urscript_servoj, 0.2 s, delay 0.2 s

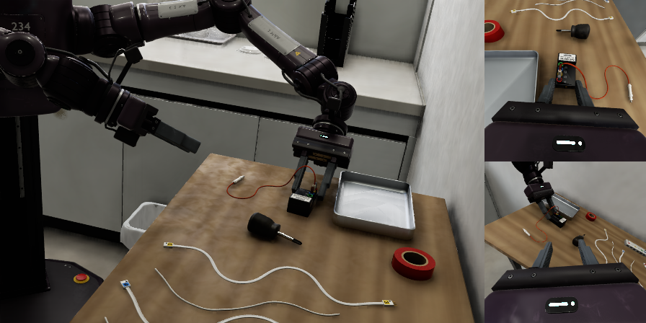R joints 117 5 -120 83 -2 4 -83, 583 243 121, 35 84 -42, 91 -19 37, 51. L joints -45 115 15 68 -5 55 83, 611 483 20, 52 -57 -64, -74 -67 0, 39. Torso joints 565. Camera 1337 -71 454, -80 45 -40, 44 89 10
servoj([2.0411, 0.0792, -2.0999, 1.4400, -0.0342, 0.0714, -1.4495]) # right
rq_move(136) # right
servoj([-0.7925, 2.0158, 0.2684, 1.1850, -0.0934, 0.9611, 1.4489]) # left
rq_move(164) # left
set_torso([0.565])

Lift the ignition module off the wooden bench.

servoj([2.0413, 0.0798, -2.0995, 1.4414, -0.0337, 0.0700, -1.4495]) # right
rq_move(135) # right
servoj([-0.7589, 2.0202, 0.2510, 1.1925, -0.1117, 0.9641, 1.4462]) # left
rq_move(186) # left
